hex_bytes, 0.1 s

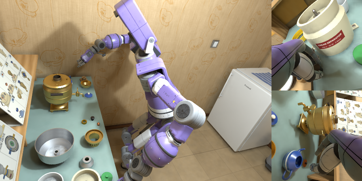R -320 707 1292, -64 76 13, -20 1 -98, 14, tips 15 26 124, 15 67 125, 6 44 75, -10 41 66. L 41 874 410, 1 100 -3, 85 1 52, 18, tips 15 -31 124, 23 -63 125, 7 -65 125, -10 -43 56. Base. Camera 909, 9 56 83, 99 -16 0

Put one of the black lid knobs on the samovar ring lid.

800800800800800800D9780080080080080080080080080080080080080587C770800800800F7B800800800800800800800800800800800800800800800
